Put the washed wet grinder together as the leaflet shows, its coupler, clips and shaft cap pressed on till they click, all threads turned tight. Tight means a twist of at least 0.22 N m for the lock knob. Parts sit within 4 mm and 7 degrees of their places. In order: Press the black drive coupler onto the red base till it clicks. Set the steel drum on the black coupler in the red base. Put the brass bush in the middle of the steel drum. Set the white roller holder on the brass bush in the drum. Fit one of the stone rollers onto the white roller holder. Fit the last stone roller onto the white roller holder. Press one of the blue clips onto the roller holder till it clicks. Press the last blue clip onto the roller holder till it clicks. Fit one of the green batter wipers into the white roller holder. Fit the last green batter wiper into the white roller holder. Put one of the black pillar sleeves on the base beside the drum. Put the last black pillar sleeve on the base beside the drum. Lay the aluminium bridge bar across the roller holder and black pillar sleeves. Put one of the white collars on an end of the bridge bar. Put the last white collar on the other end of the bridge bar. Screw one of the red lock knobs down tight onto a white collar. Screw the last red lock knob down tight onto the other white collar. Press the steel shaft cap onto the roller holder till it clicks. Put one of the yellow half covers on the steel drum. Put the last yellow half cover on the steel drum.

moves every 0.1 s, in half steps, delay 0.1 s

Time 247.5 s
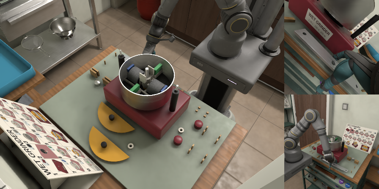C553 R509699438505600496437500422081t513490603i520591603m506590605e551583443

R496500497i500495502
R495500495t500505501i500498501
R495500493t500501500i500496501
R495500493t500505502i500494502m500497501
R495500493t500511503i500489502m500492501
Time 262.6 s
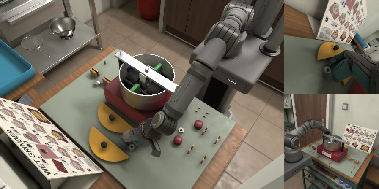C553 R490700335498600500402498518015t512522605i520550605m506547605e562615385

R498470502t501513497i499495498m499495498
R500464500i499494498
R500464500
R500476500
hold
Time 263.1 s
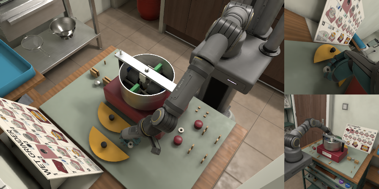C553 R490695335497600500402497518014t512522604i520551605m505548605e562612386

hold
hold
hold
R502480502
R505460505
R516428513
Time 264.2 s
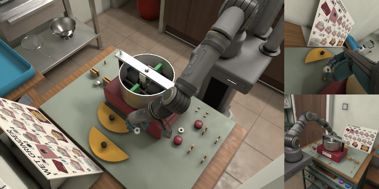C553 R498672340497600500402497518014t512523604i520551605m505548605e569595392

R573374552
R576378553
R583386560
R588398567502500500500
R589418573
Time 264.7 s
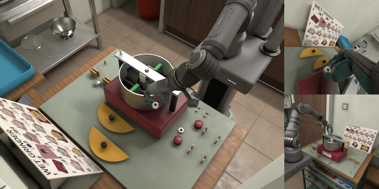C553 R515646352496600500402496518014t512523604i520551605m505548605e583574413

R587442575
R571470564
R551492547
R528504527
hold
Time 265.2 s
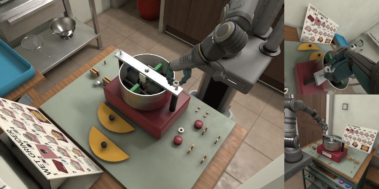C553 R528639363496600500402496518014t512523604i520551605m505548605e588569427

R503502505
hold
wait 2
R498504500
R498508500
R498516500t500511498m500494497
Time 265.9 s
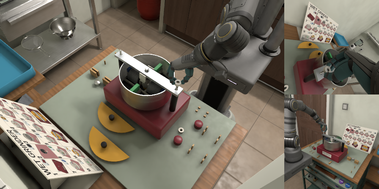C553 R529639364496600501402496518014t512523604i520551605m505548605e589569429

R498520500
R498526500
R498528500
R498528500
R498524500
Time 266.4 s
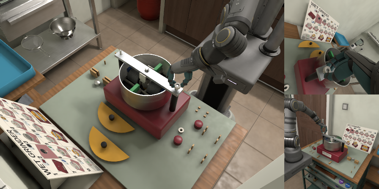C553 R529644364496600501402496518014t511522605i520550605m505548605e588569427

R498516502
hold
hold
hold
R498502500t501509498i500496499m500496498
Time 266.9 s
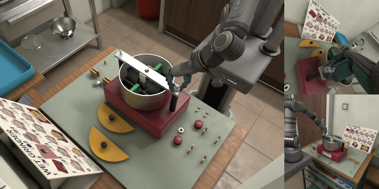C553 R529647364496600501402496518014t511522605i520550605m505548605e588569426

Rt500503499i500499499m500498499
Rt500499500i500501500m500501500
Rt500498500i499501500m500501500
R500502500t500498500i500502500m500502500
Rt500497500i500502500m500502500
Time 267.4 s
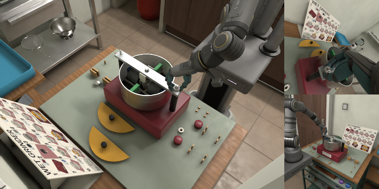C553 R529647364496600501402496518017t511521605i520552605m505550606e588569426

Rt500494500i500506500m500507500
Rt501491500i500508500m500511500
Rt502492500
Rt502494500
Rt501500500m500502500
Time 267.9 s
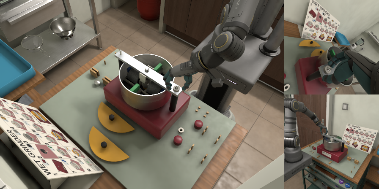C553 R529647364496600501402496518035t512513605i520561605m505561606e588569426

Rt500504500
Rt500505500
R498494500
R498488500
R498478500
R498470500
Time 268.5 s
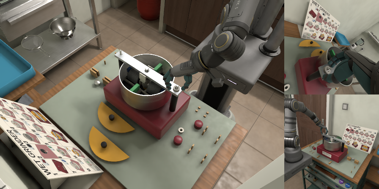C553 R529646364496600501402496518032t513517605i520561605m505561606e588569426

R498466500
R498470502
R498478502
hold
hold
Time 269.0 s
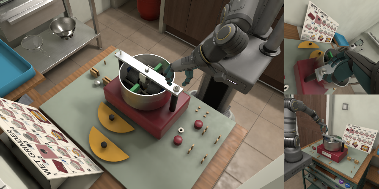C553 R529641364496600501402496518031t513517605i520561605m505561606e589569429

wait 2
Rt500499500i500502500m500499499
Rt500494501i499508502m499492495
Rt500484501i496518501m499479481
Rt500476499i495523499m499478468
Rt500478498i495520497m500484465
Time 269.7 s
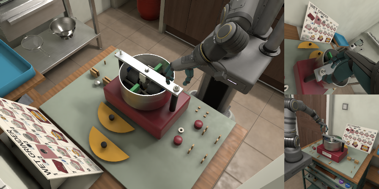C553 R529640364496600501402496518036t513512606i519569607m505552599e589569429

Ri496512497m500495476
Rm501498491
Rm501500496
hold
hold
R505492493t500505501i499489502m500500499
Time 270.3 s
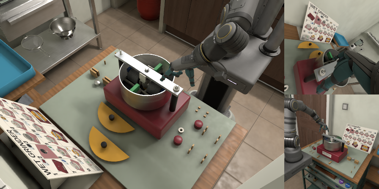C553 R529640364496600501402496518060t512490603i513589604m505536564e589569429

R513484484t500510501i499484502
R530492464t500514501i499484501
R545506449502498500500t500512500i500489500
R550524441504494501500t500511500i500490500
R545540445504492499500t500511500i500490500
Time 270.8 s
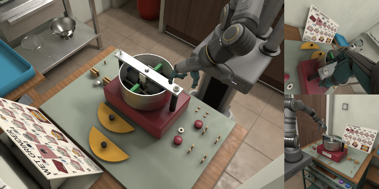C553 R533639359496600501402496518039t513503605i512572605m505536563e589569426

R533556461506490499500t500511500i500496500
R520572477508488499500t500505500i500498500
R508594489511484498500t500508499i501488498m500500499
R503614496514478498500t500499500i500497500
R500628500516476499500t500504499i500495499
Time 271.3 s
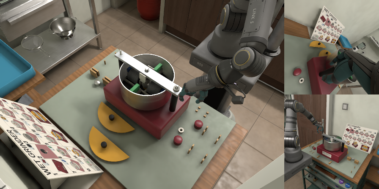C553 R540651352496600506401495511022t513515605i513562605m505536563e589572417

R500636500516474499500t500501500i500504500
R500638502514478498500t500501500m500500501
R500636502510482500500
R499628504
R500614502
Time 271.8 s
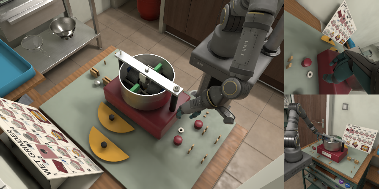C553 R540680352495598517400496494019t513517604i513561605m505536563e587581400

R500590502
R498564502
R498538502
hold
hold
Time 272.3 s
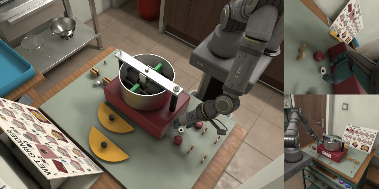C553 R540695352494598517400496492019t513517604i513561605m505536563e587588393

hold
hold
R500512500500498498500e490506496
R498522500
R498528500
R498524500500500498500
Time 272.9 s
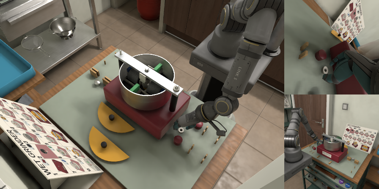C553 R540698352495598517400496492019t513517604i513561605m505536563e586590391

R500518500
hold
hold
Rt501502500i500499500
Rt501504500i500497500
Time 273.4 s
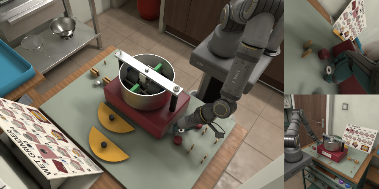C553 R540700352496598517400497492018t512518604i513561605m505536563e586591390

hold
Ri500497500
Rt501504500i500497500
hold
Rt501504500i499497500
Rt501505500i499497500
Ri500497500
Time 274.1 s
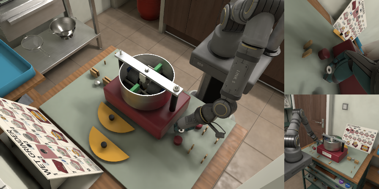C553 R540700352496598517400498492015t511519604i512556605m505536563e586591391

R495506503t501505500i500496500
Rt501506500
R495506503i500496501
Rt501507500i500496501
Rt501508499i500495500
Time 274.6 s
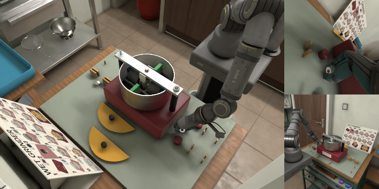C553 R540700351496598517400498492012t511519605i513552606m505536563e586591391

Rt501505499
Rt502509498i501494498m500500499
Rt502513497i502490496m500500497
Rt502516496i502489496
Rm500500497
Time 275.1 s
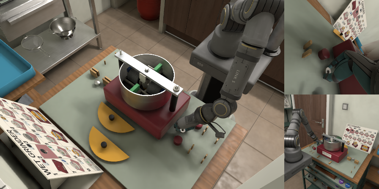C553 R540700352496598517400498492010t512519605i514548605m505537561e586591391

R495500503m500500497
R495492503
R495482503m500500497
R498468502t502513497i501491497
R500464500t502509498i501494498m500500497
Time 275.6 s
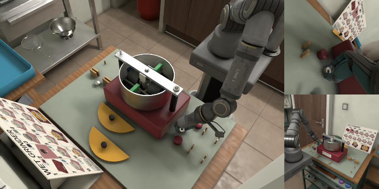C553 R540699352496598517400497492009t512521605i513550606m506537557e586590391

R500466500t501508499
R498476500i501494498
Rm500500501
hold
hold
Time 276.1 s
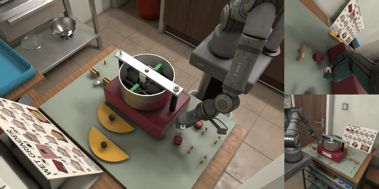C553 R540694352496598517400497492010t512521605i513551606m506537555e586587394

hold
R500482500
R498462500
R494430497
R489402494
R480380489
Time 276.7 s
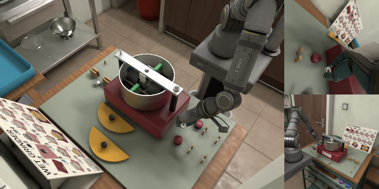C553 R540689352496598517400497492010t512522605i513551606m506537556e586584397

R470368483
R453366480t500508498i501492498
R436372482t500509498i501491497m500500499
R414386492t500508498
R398400506t500506499i501492498
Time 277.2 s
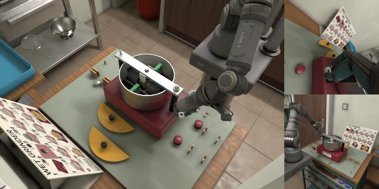C553 R533663348496598517400497492009t512522605i513551606m506537556e585577408

R386416528i501493498
R379430547t500507498m500500501
R380444566
R382454580
R386462591
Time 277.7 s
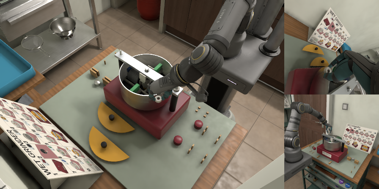C553 R511646354496598517400497492010t511521605i513550606m506537556e580575413

R391466600
R399472607
R408474615
R421478625
R434482631t501508499
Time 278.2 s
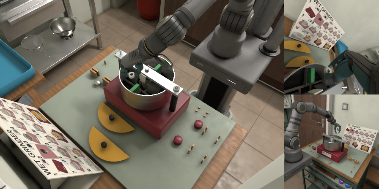C553 R490640374496598517400497492010t511521605i513550606m506537556e576574419

R451488630t501509498i501492497
R466494622t502510498i502491497m500501499
R480504596t502511498i502489497m500501498
R491512567t502512497i502489496
R496512538t501511498i501490497m500500498
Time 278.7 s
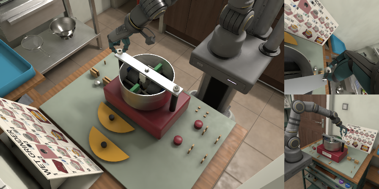C553 R480638400495598517400497491010t512522605i514550606m506538555e577571429

Rt501507499i501493498
Rm500500501
hold
hold
R502504502m500499501
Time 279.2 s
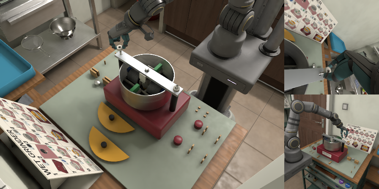C553 R480639404495598517400497492010t512521605i514551606m506538555e577571429

R502510502
R501516504
R502522502
R500526500
R500530500
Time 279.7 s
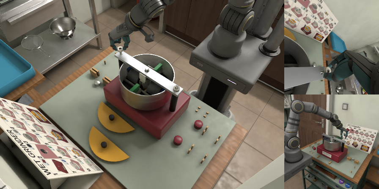C553 R480642404495598517400497492010t512521605i514551606m506537555e577571429

R500530500
R500526500
R498516500
hold
hold
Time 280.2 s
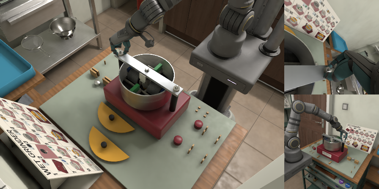C553 R480647404495598517400497492010t512521605i514551606m506537555e576571428

Rt501508498i501492497
Rt501510498i501491497
Rt502511498i501490497m500501499
Rt501506499i501495499m500500499
Rt501500500i501500500m500499500
Rt500499500i500501500m500499501
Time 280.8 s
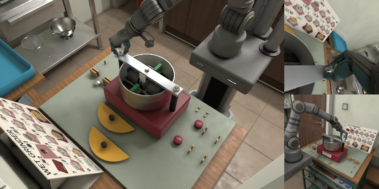C553 R480647404496598517400497492010t512521605i514551606m506537555e576571428

Rt500498500i500502500
Rt500497500i499502500
Rt500496500i499502500
Rt501491500i500509500m500500502
Ri500508499m500500504
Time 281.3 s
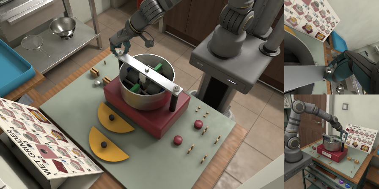C553 R480647404496598517400497492012t512520605i513553606m506536556e576571428

Ri500506499
Rt502494499m499500504
Rm499500503
Rt502497500
R500498500
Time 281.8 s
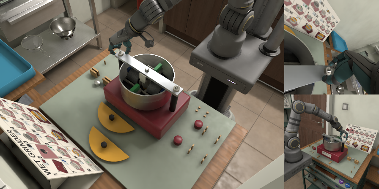C553 R480647404496598517400497492024t512512604i513561605m505536561e576571428

R500494500t501500500
R500484500t501500500
R500474500t500503500
R498466500t500505500
R498466500
